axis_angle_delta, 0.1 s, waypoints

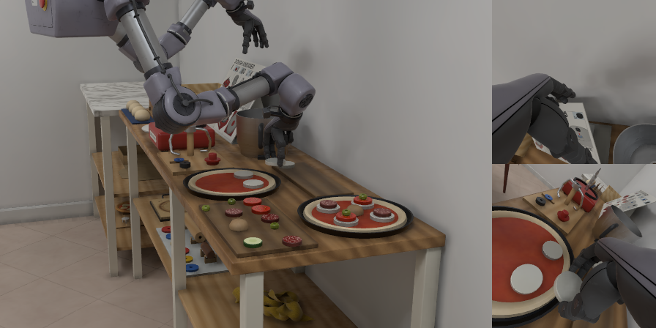R 431 -313 82, 1 -1 -100, 23 97 -1, 48, tips 15 16 124, 23 78 125, 5 78 125, -12 42 57, -28 39 52. L 650 113 345, 13 -2 -99, -92 -39 -11, 96, tips 15 12 123, 26 -105 124, 5 -106 125, -16 -106 122, -40 -102 103. Base. Camera -543 -1649 512, 53 81 -26, 84 -55 0

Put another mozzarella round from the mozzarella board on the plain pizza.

right position: -3.1 0.7 -0.1; rotation: 0.09 0.12 0.99 3.4; gripper: 3.3; thumb: 0.0 0.7 -0.1; index: 0.0 -0.3 -0.1; middle: 0.0 -0.3 -0.1; ring: 0.0 -0.2 0.1; little: 0.0 -0.1 0.0
left position: 0.0 -0.1 0.0; rotation: -0.58 -0.16 -0.80 0.2
base: 0.0 0.1 0.0
